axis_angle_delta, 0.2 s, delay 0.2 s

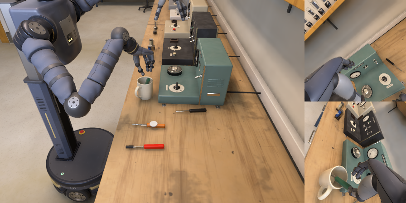R 500 -118 159, 25 -14 -96, 51 86 1, 31, tips 15 24 124, 24 69 125, 6 70 125, -10 41 63, -22 40 56. L 602 -38 380, 0 0 -100, -100 0 0, 96, tips 15 12 123, 21 -106 124, 4 -106 125, -13 -107 122, -28 -104 102. Camera 606 -1004 655, -7 79 -60, 100 8 -1

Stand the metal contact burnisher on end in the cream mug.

right position: 6.6 -2.8 2.3; rotation: 0.23 -0.51 0.83 10.5; gripper: 3.3; thumb: 0.0 0.0 0.0; index: 0.0 0.1 0.0; middle: 0.0 0.0 0.0; ring: 0.0 0.0 0.2; little: 0.0 0.0 0.2
left position: 0.0 0.0 0.0
